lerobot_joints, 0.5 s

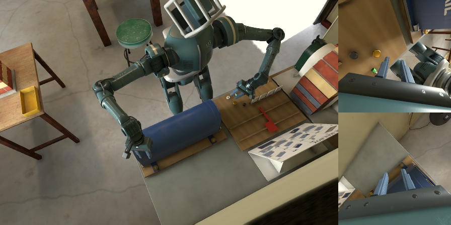R joints 121 78 -109 93 -87 85 48, 473 -473 1067, 29 0 -96, -53 -83 -16, 36. L joints 48 68 -69 123 99 -70 2, 290 183 859, -26 -48 -83, -61 -59 53, 29. Torso joints 391. Base. Camera 825 -420 2023, -47 13 -87, 42 90 -9
{"right_j1.pos": 121.4, "right_j2.pos": 78.0, "right_j3.pos": -108.9, "right_j4.pos": 93.1, "right_j5.pos": -87.4, "right_j6.pos": 85.5, "right_j7.pos": 48.0, "right_grip.pos": 33, "left_j1.pos": 47.6, "left_j2.pos": 68.3, "left_j3.pos": -69.3, "left_j4.pos": 122.8, "left_j5.pos": 99.2, "left_j6.pos": -69.8, "left_j7.pos": 2.1, "left_grip.pos": 26, "t1.pos": 391.0, "forward.pos": 0.0, "left.pos": 0.0, "turn_left.pos": 0.0}

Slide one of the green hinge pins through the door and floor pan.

{"right_j1.pos": 121.5, "right_j2.pos": 78.0, "right_j3.pos": -108.8, "right_j4.pos": 93.2, "right_j5.pos": -87.4, "right_j6.pos": 85.5, "right_j7.pos": 48.0, "right_grip.pos": 33, "left_j1.pos": 48.9, "left_j2.pos": 68.1, "left_j3.pos": -74.1, "left_j4.pos": 127.7, "left_j5.pos": 81.6, "left_j6.pos": -80.3, "left_j7.pos": 2.8, "left_grip.pos": 26, "t1.pos": 391.0, "forward.pos": 0.0, "left.pos": 0.1, "turn_left.pos": 0.0}
